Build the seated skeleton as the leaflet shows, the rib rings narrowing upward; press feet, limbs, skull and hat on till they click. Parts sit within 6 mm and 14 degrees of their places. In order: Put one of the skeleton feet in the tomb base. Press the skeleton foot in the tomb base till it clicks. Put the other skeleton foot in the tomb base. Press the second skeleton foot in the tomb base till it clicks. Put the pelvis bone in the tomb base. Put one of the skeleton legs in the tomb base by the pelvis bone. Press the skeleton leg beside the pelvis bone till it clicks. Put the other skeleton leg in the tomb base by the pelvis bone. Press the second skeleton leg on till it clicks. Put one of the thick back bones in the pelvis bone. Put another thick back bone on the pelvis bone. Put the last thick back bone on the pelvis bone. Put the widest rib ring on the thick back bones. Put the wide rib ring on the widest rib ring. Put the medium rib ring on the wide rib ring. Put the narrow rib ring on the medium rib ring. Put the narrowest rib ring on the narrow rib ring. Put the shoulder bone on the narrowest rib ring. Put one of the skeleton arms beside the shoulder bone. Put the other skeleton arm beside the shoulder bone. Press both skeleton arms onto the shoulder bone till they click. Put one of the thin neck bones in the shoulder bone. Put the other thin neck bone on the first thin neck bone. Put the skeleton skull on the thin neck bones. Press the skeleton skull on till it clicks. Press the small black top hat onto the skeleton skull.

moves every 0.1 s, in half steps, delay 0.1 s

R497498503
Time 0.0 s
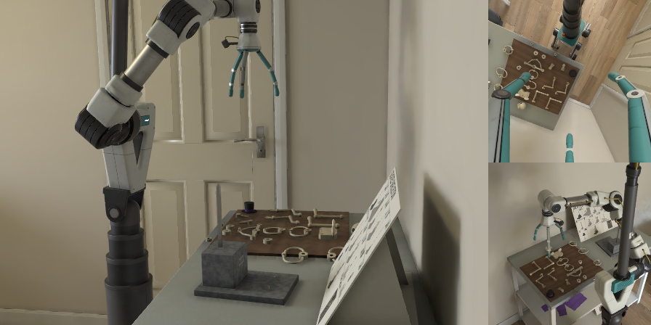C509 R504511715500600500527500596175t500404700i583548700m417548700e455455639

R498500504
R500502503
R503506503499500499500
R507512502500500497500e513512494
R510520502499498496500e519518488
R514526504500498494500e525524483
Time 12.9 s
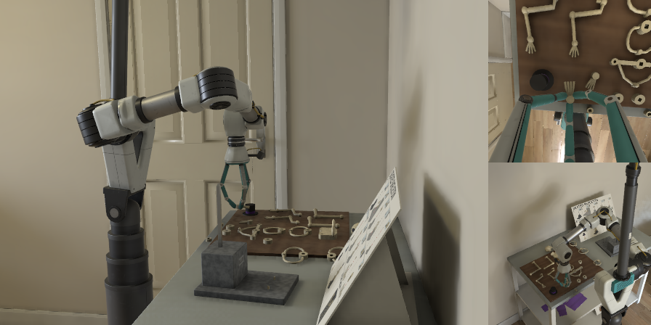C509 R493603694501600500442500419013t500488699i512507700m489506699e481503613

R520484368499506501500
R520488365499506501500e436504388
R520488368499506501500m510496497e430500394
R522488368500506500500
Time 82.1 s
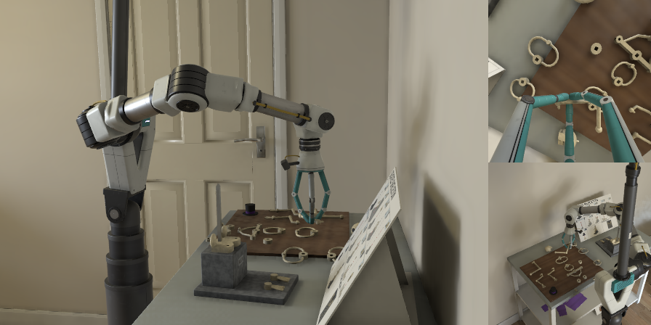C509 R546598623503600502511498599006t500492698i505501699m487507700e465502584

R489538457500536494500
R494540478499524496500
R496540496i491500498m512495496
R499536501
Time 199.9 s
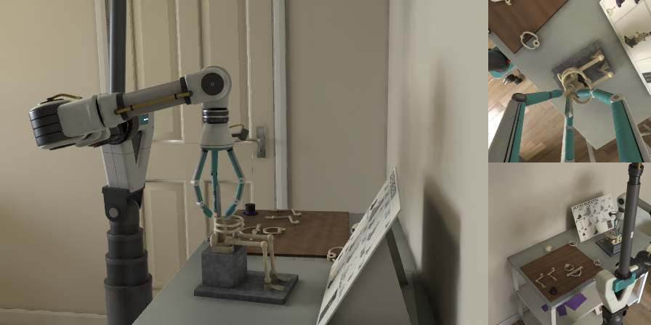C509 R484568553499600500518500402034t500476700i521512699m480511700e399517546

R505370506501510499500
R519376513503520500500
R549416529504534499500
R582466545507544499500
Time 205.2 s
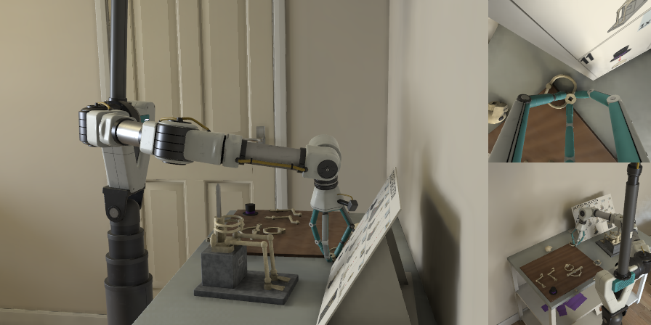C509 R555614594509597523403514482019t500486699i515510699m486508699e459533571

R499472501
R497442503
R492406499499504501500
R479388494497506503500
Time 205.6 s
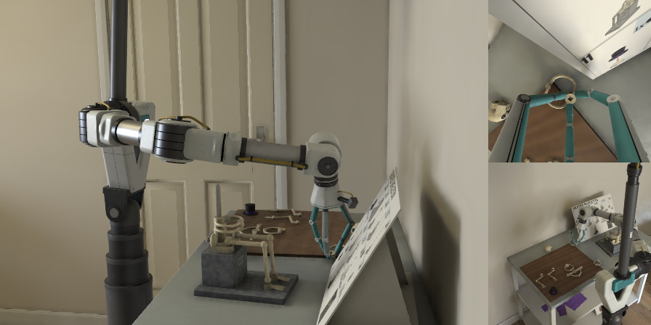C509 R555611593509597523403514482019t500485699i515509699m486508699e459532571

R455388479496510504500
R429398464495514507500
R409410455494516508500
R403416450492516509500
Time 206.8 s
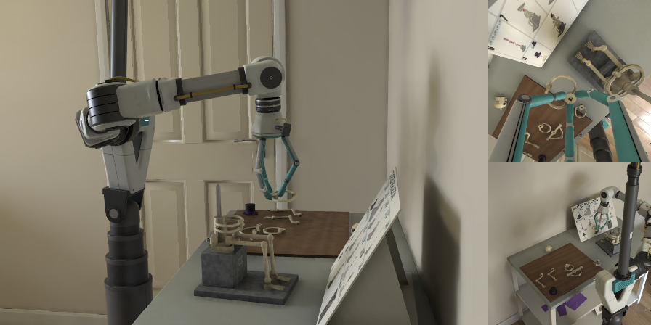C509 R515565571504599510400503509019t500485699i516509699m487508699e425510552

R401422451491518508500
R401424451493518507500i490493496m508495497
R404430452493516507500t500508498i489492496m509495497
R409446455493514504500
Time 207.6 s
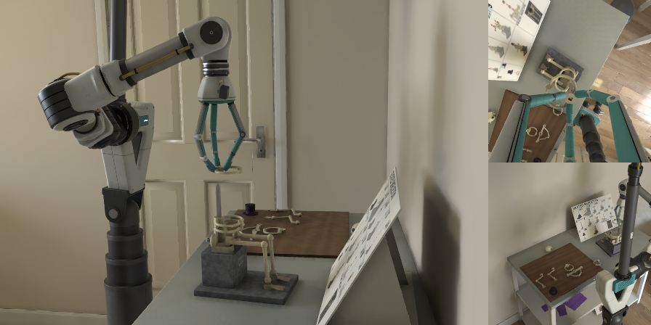C509 R485547554500600501404500526019t500485699i515509699m487508699e403509548

hold
hold
hold
hold
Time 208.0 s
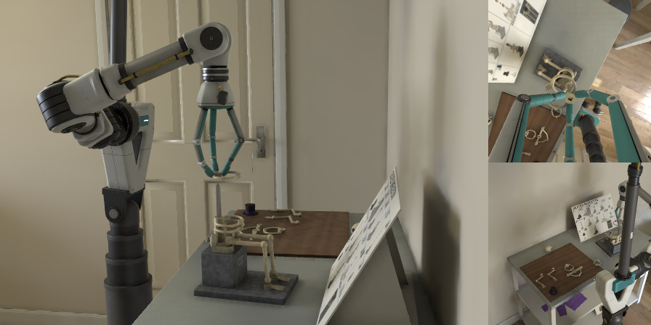C509 R484550554499600500404498527019t500485699i515509699m487508699e403510547

hold
R501504507499502499500
R504512507499506499500e493502498
R502516506e493504498
R501514504e493504498
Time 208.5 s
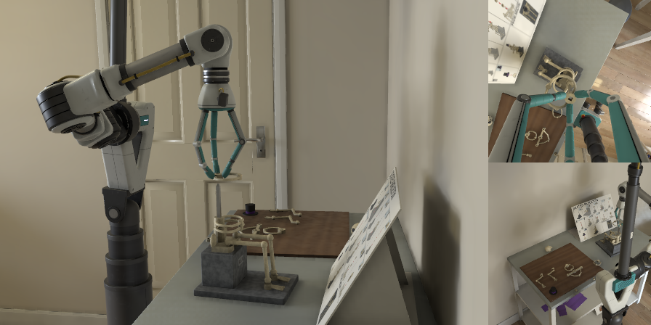C509 R485551554499600500404499529019t500485699i515509699m487508699e403510547

R498516504e496506498
R500518503
R497524503
R497530503
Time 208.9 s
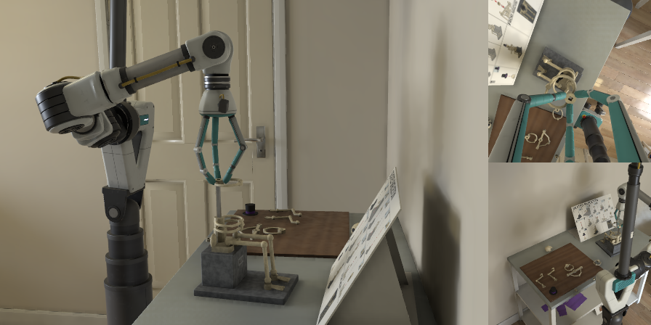C509 R485555554499600500405499530019t500486699i516509699m487508699e402510547

R497546503
R500560503
R498568504
R498564504
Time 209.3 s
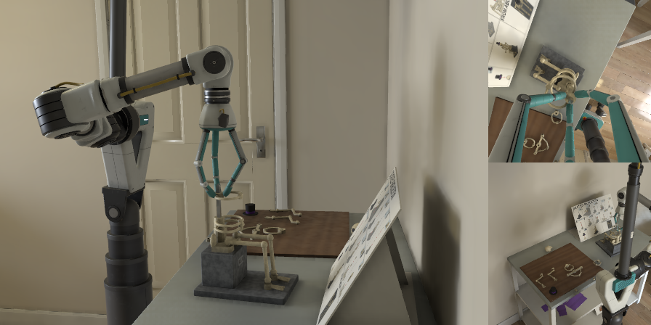C509 R485563554499600500405499530019t500486699i516509699m487508699e400513546

R498552504
R498536504
R500520503
hold
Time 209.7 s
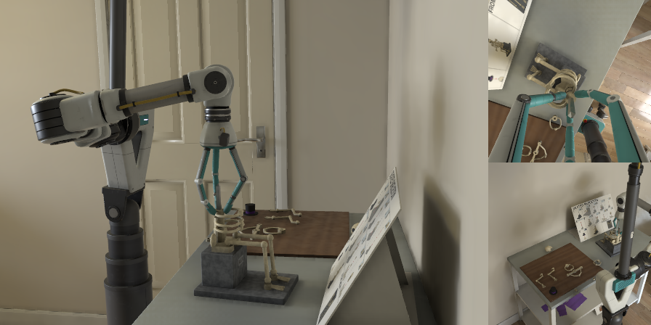C509 R485572555499600500405499530019t500486699i516509699m487508699e399516546

hold
hold
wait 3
Rt500504499i494496498m504497499
Rt500501500i500500501m500500501
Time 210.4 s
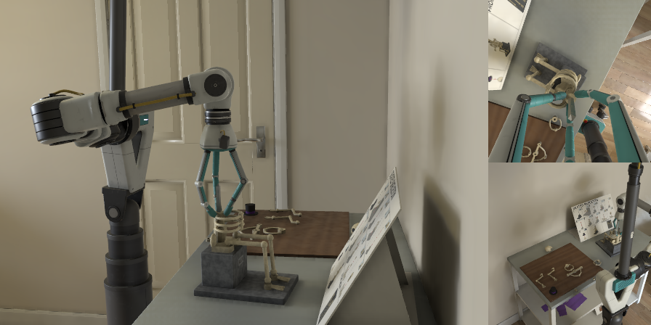C509 R485573555499600500405499530019t500486699i516509699m487508699e399517546

Rt500499500i501500500m499500500
Rt500498500i501500500m499501500
Rt500498500i502501499m498501499
Rt500497500m498501500
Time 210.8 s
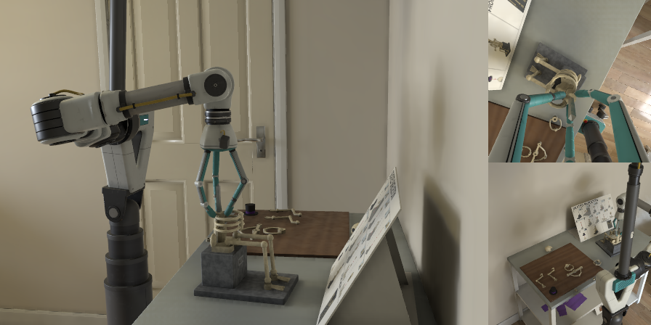C509 R485573555499600500405499530023t500484699i517510700m485509699e399517546

Rt500497500i503502500m497502500
Rt500496500i501501500m497501500
Rt500497500i501500500m497501500
hold
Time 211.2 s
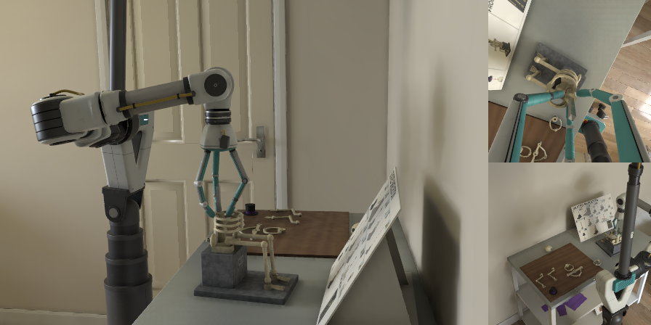C509 R485573555499600500405499530030t500479699i520512700m482511699e399517546

Rt500499500
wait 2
R497470503t500498500i501501500m499501500
R497440503
R498402504
R499384508500502500500e521460508
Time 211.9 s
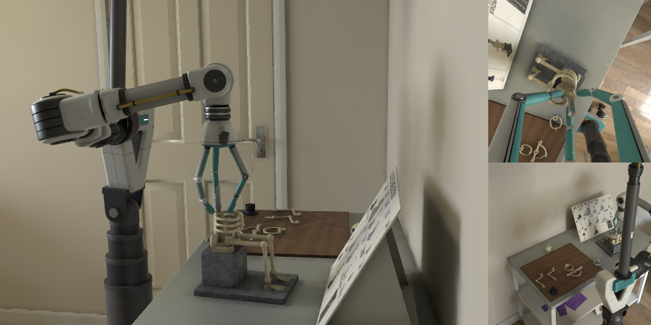C509 R485569554499600500405499530034t500476699i520512700m480512699e399516546

R511394530500508500500
R523424560500516500500
R534474590499522501500
R543516609499526501500
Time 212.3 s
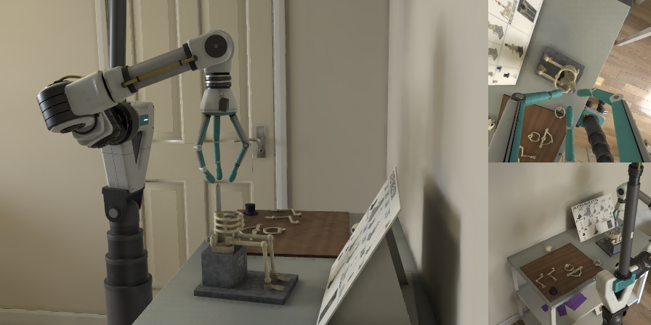C509 R487552558500600500406499534035t500476699i521512700m480512699e404509548

R545546618500528500500
R548556621500530500500e557494513
R548556621500532500500
R548556621500532500500
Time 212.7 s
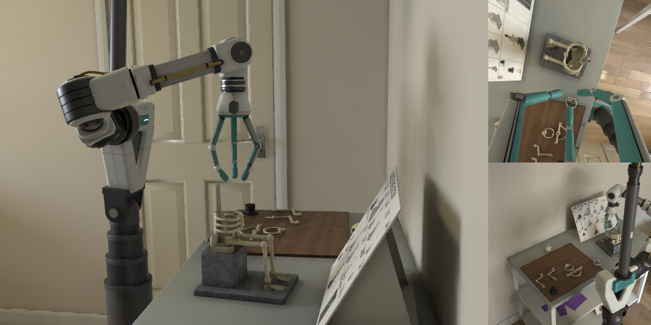C509 R495557577499600499413499549035t500476699i521512700m480512699e414507550

R548556621501532499500
R548556621501532499500
R548556621501534499500
R546556622501534499500e585498542
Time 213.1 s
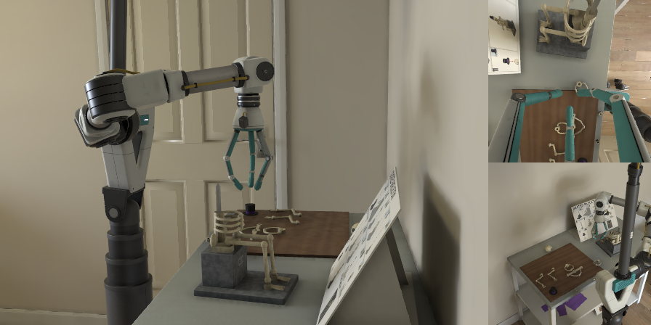C509 R503568598499600499424499565035t500476699i521512700m480512699e428506555

R548556621501534499500
R548556621499534499500
R546556619499532499500
R548556621499532499500
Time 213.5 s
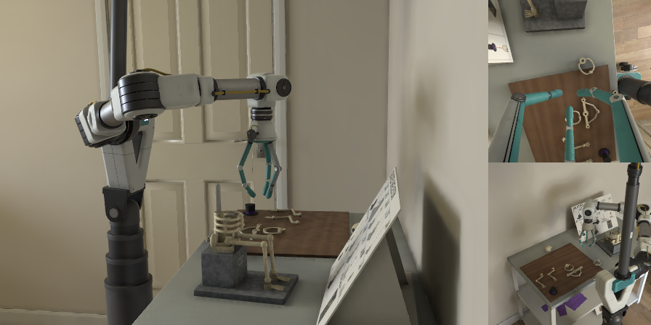C509 R512578618499600500438500579035t500476699i521512700m480512699e444505563

R548556621501530499500
R546558619501530499500
R543562609501526499500
R537566596500524497500e564526566
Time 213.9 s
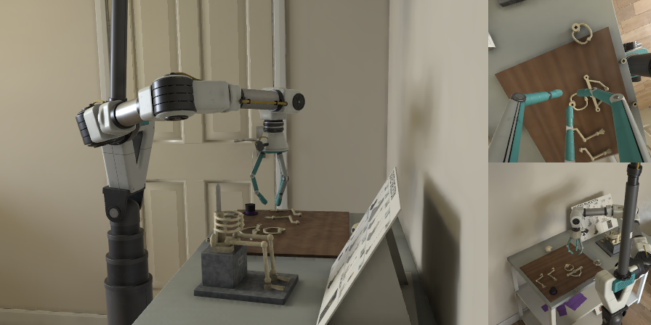C509 R521588639498600499454500589035t500476699i521512700m480512699e460508576

R523564565500518497500e544526547
R512556538500512497500
R503538513
R500518503
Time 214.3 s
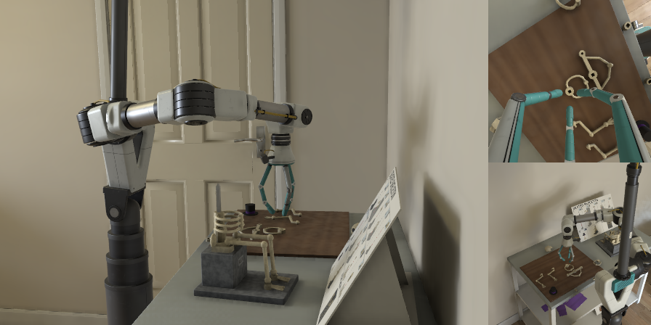C509 R526599652499600499465500594035t500476699i521512700m480512699e470512586

hold
R499498501500500500500
hold
hold
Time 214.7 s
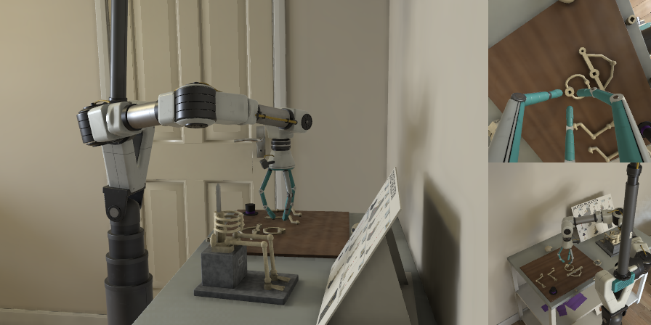C509 R526602652499600500466500594035t500476699i521512700m480512699e470513586

hold
R498514504
R498530504
R499544501
R500544500
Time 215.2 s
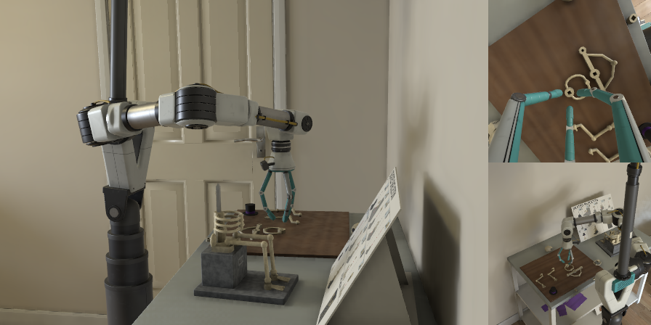C509 R526605652499600500466500594035t500476699i521512700m480512699e471515586

R499542501
R500534503
R500520503
hold
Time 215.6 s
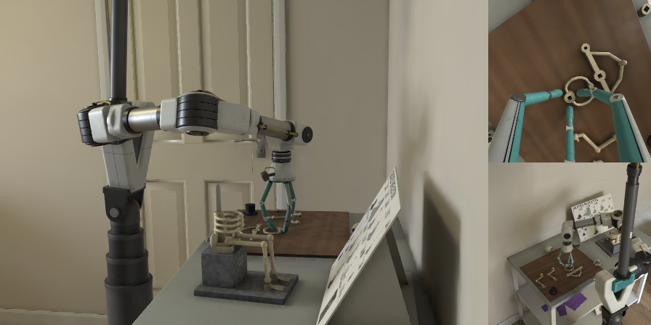C509 R526612652499600500466500594035t500476699i521512700m480512699e471519586

R497500503
hold
hold
Rt500502500i497498500m502499500
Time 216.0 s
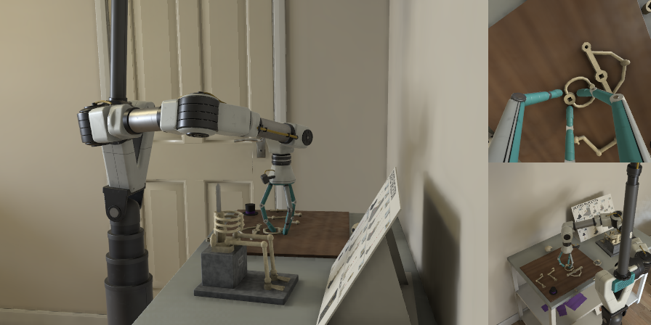C509 R526613652499600500466500594035t500476699i521512700m480512699e471519586

Rt500504500i496497500m504498500
Rt500504500i496497500
Rt500504500i495498500m504498500
Rt500504500i495498500m503498500
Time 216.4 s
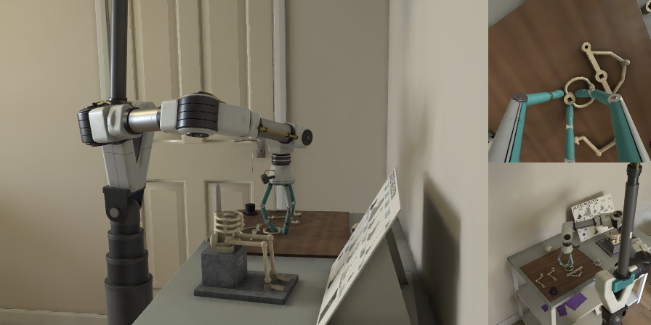C509 R526613652499600500466500594027t500480699i517510700m483510699e471519586

Rt500504500i495498500m503498500
Rt500504500i499500500m499500500
Rt500502499i496497498m504498499
Rt500506498i490494496m510494497
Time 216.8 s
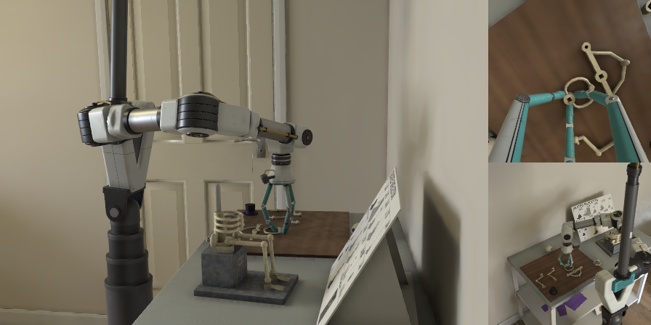C509 R526613652499600500466500594022t500483700i514509700m484509700e471519586

Rt500508497i487491495m514492495
Ri488493495
hold
Rm511494496
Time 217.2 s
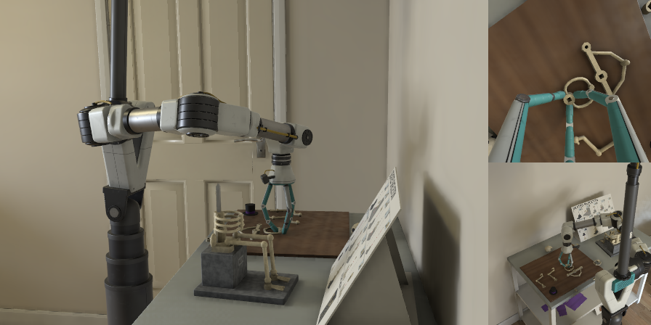C509 R526613652499600500466500594019t500484699i513507699m486508699e471519586

Ri488494496
hold
hold
R499474501500496500500
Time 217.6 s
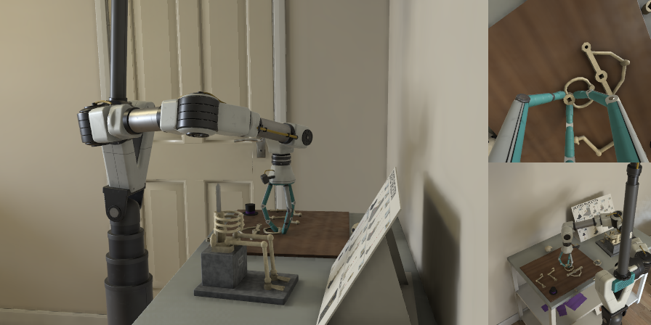C509 R526613652499600500466500594019t500484699i513508699m486508699e471519586

R497448497500486500500
R490420480500468500500
R479410455500448500500
R468414427500432500500
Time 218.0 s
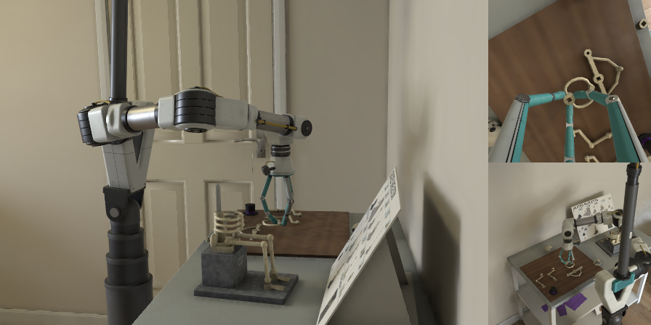C509 R525604650499600500455500590019t500484699i513508699m486508699e470516585

R459424411500422500500
R455432404500418500500e422476427
R456436402501416501500
R458438407500416503500m512495496
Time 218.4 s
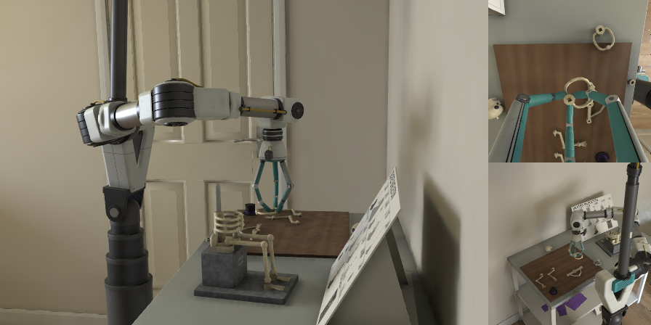C509 R519591634500600500420500560019t500484699i513508699m486508699e458511573

R459440408499416501500
R460442412499416501500
R460444412500418500500
R461444414500418500500
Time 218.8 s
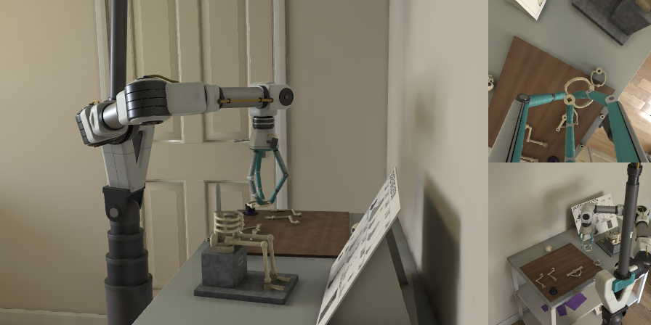C509 R512581618500600500401500515019t500484699i513508699m486509699e445509563

R460446412500416500500
R461444414499416501500
R461444414499416501500e431496470
R461444414500416500500
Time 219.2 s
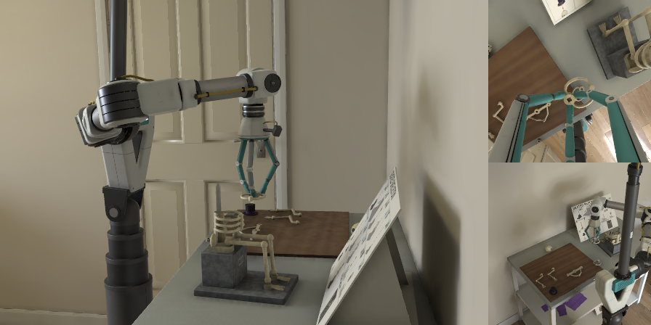C509 R505572602500600500406500466019t500484699i513508699m486509699e432509556

R461442414500416500500
R459442414500416500500
R460442412500416500500
R457442409499416501500
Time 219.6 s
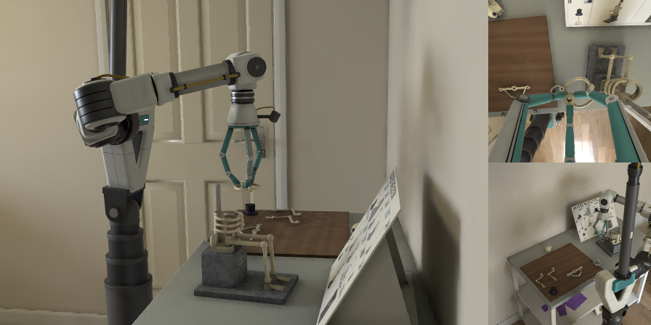C509 R499563587500600501434500425019t500484699i513508699m486509699e421509551

R458440407497416500500
R456436402499416499500
R455436401500418500500e450496491
R455446404500422500500
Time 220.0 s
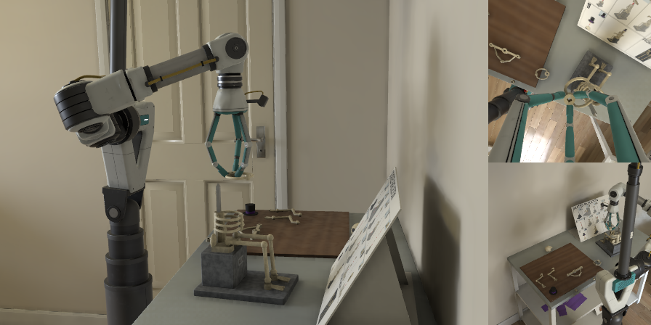C509 R492552570500600501479501402019t500484699i513508699m486509699e411510549

R459460411499430501500
R470492436499446501500
R482518465499464501500
R492524488497480500500
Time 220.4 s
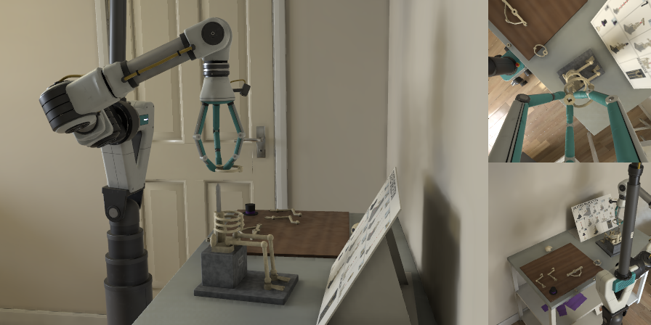C509 R485547555500600501517501402019t500484699i513508699m486509699e404510547

R497514500
hold
hold
hold
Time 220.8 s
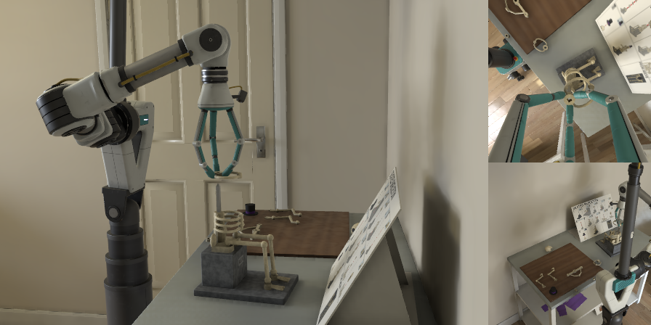C509 R485550554500600500523500403019t500484699i513508699m486509699e403511547

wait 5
R500498506
hold
Ri487494496m512493496
hold
R497496503
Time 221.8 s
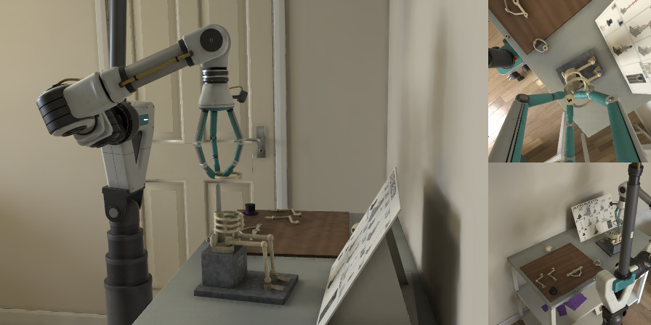C509 R485551554500600500523500403019t500484699i513508699m486508699e403511547

R497498503
R497502503
R499510501500502500500
R499512501
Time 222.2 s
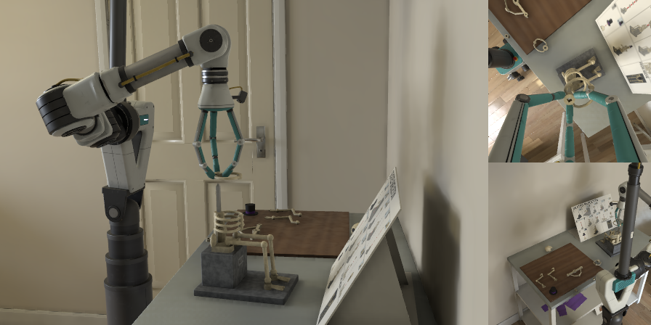C509 R485551554500600500523500403019t500484699i513508699m486508699e403511547

R499514501
R497514503
R497518503
R497528503
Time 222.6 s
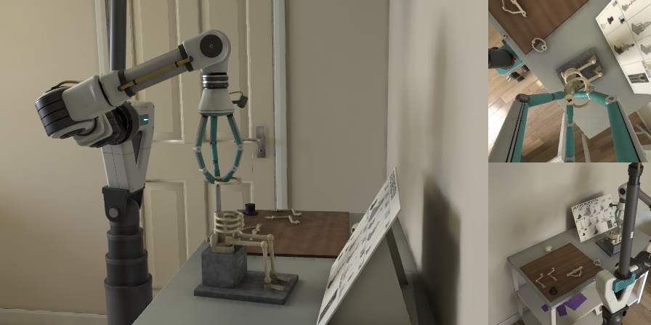C509 R485554554500600500522500402019t500484699i513508699m486508699e402513547

R498540504
R498558504
R498568504i488493496m513494495
R499564501
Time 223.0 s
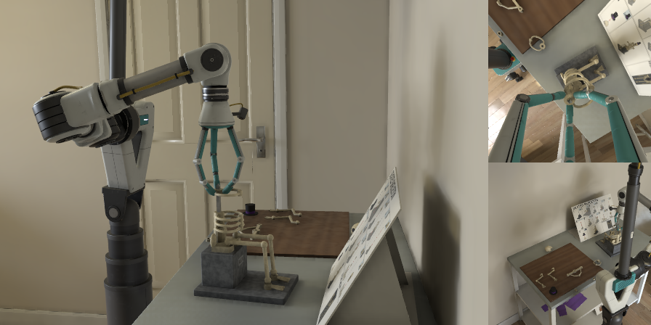C509 R485562554500600500522500402019t500484699i513508700m486508699e400515546

R499548501
R498528504
hold
hold
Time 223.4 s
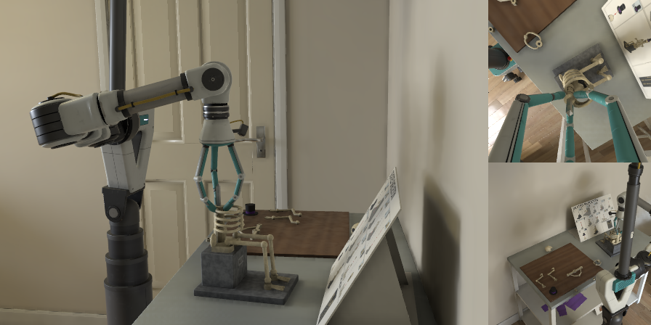C509 R485570554500600500522500403019t500484699i513508700m486509699e399518546

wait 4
Rt500504499i493497498m506497498
Rt500499500i500500501m500500501
Ri501500500m499500500
Rt500498500i501501500m499501500
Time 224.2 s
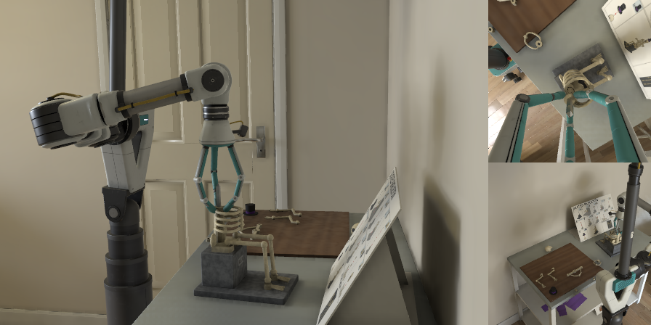C509 R485571554500600500522500402020t500483699i514508700m486509699e398518546

Rt500498500i502501499m499501499
Rt500497500m498501500
Rt500496500i505503499m496502500
Ri504502500
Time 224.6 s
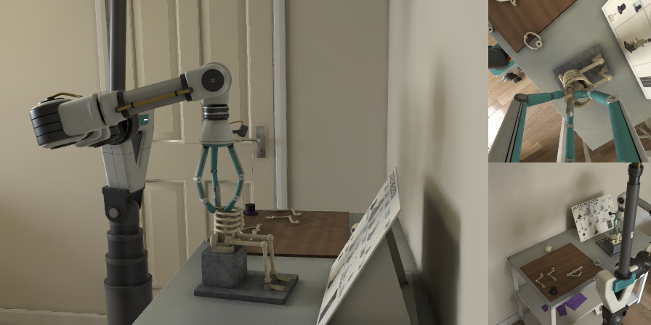C509 R485571554500600500522500402026t500480699i516510700m483510699e398518546

hold
Rm499500500
Rt500499501
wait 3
R499474501m499500500
R499446501
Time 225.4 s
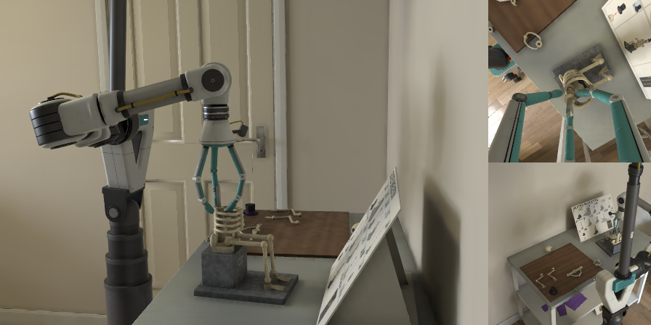C509 R485571554500600500522500402033t500477700i520511700m480512699e398518546

R500410503e515472505
R499392508e519462507
R501392523503500500500
R503412543504498502500
